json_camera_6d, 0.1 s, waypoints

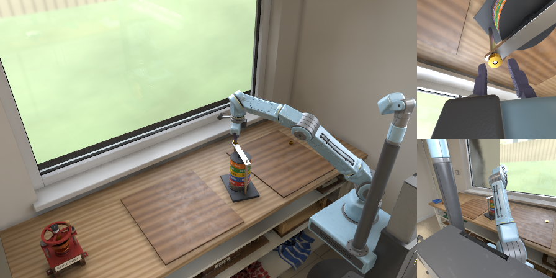R 140 -15 1775, 1 83 56, -25 54 -80, 35. Base. Camera 1241, -1 -83 -56
{"arm": {"position": [0.140, -0.015, 1.775], "rotation": [0.968, 0.133, -0.210, -0.249, 0.541, -0.803], "gripper": 0.035}, "base": [0.000, 0.000, 0.000]}

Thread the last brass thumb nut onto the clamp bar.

{"arm": {"position": [0.149, -0.027, 1.776], "rotation": [0.988, 0.078, -0.130, -0.152, 0.551, -0.820], "gripper": 0.035}, "base": [0.000, 0.000, 0.000]}
